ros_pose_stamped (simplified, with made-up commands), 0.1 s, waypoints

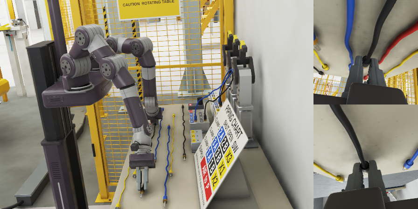R 344 -507 25, 0 -66 -75, 100 0 0, 13. L 348 147 26, 0 66 -76, -100 0 0, 13. Base. Camera 521 -1586 702, -8 95 -31, 99 6 -8
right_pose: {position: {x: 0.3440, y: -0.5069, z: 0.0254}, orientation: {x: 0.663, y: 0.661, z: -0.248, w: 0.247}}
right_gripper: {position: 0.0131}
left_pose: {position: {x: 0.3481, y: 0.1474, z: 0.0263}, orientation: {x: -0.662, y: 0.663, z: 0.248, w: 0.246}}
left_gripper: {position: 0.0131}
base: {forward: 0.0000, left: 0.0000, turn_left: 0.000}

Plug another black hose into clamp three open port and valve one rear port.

right_pose: {position: {x: 0.3483, y: -0.4998, z: 0.0582}, orientation: {x: 0.698, y: 0.644, z: -0.208, w: 0.233}}
right_gripper: {position: 0.0002}
left_pose: {position: {x: 0.3525, y: 0.1501, z: 0.0584}, orientation: {x: -0.703, y: 0.638, z: 0.218, w: 0.224}}
left_gripper: {position: 0.0000}
base: {forward: -0.0001, left: 0.0001, turn_left: 0.000}
